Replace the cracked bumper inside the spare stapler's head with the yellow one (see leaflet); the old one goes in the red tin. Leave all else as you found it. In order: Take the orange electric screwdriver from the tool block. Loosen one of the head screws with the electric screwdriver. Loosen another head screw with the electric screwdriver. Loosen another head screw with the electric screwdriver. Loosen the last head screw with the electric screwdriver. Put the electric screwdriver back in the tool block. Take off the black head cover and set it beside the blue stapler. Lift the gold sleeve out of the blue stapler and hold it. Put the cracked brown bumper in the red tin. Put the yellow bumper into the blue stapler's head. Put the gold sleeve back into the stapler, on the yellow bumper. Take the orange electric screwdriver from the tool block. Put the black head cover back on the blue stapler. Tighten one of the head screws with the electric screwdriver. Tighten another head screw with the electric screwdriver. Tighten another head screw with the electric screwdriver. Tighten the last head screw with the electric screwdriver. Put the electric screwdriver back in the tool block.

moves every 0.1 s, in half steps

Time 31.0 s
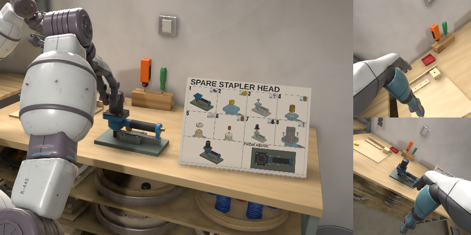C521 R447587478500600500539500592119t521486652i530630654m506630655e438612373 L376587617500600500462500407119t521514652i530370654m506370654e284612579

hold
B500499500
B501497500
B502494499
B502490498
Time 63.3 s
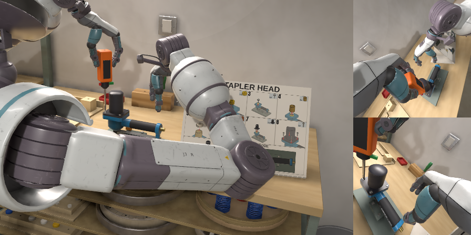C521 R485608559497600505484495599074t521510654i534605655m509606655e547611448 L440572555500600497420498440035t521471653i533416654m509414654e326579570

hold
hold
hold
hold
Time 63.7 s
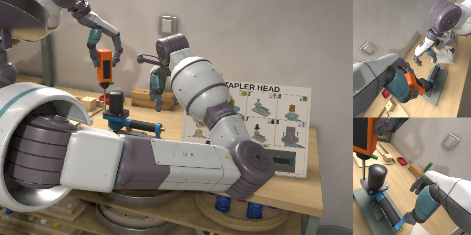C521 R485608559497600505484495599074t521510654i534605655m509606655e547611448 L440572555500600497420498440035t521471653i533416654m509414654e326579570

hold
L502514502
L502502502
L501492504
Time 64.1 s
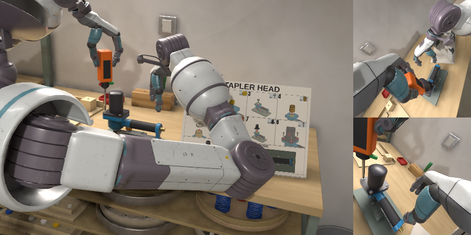C521 R485608559497600505484495599074t521510654i534605655m509606655e547611448 L440571555499600497420497440036t521471653i533416654m509414654e327578571

L502482500
L512480488
L526488477502500500500
L544498475
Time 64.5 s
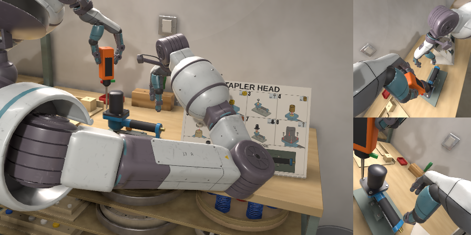C521 R485608560497600504484495599074t521510654i534605655m509606655e547611448 L443569553499600497420498440036t521471653i533416654m509414654e331576571

L553500480502500500500e548484505
L550502486
L537502493
L520502500502500498500
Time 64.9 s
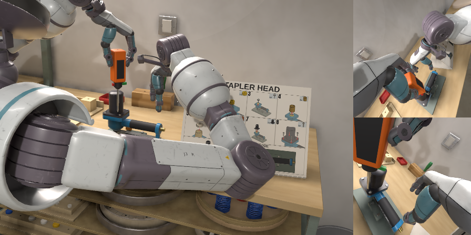C521 R485608560497600504484495599074t521510654i534605655m509606655e547610448 L453569550499600498420498440036t521471653i533416654m509414654e340574572

hold
hold
hold
hold
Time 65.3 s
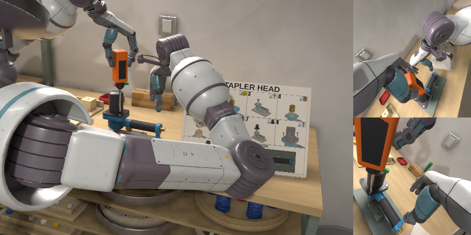C521 R485608560497600504484495599074t521510654i534605655m509606655e547611448 L454570550500600499420499440036t521471653i533416654m509414654e341574572

hold
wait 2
L498502498
L498506498
L498508500
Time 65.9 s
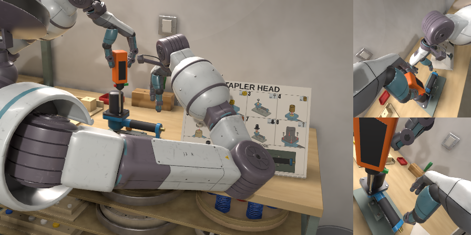C521 R485608560497600504484495599074t521510654i534605655m509606655e547611448 L454570550500600499420499440036t521471653i533416654m509414654e340575572

L498508500
L500508500
L500508500
hold
